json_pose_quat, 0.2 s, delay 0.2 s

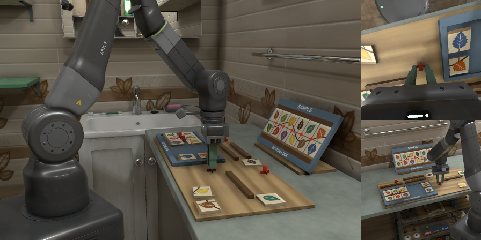R 456 -122 887, 0 0 -100, 56 83 0, 22. Base. Camera -188 -773 1215, 62 76 -22, 77 -63 -1
{"arm": {"position": [0.456, -0.122, 0.887], "rotation": [0.000, 0.293, 0.956, -0.002], "gripper": 0.022}, "base": [0.000, 0.000, 0.000]}

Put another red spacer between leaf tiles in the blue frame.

{"arm": {"position": [0.456, -0.122, 0.888], "rotation": [0.001, 0.293, 0.956, -0.002], "gripper": 0.009}}
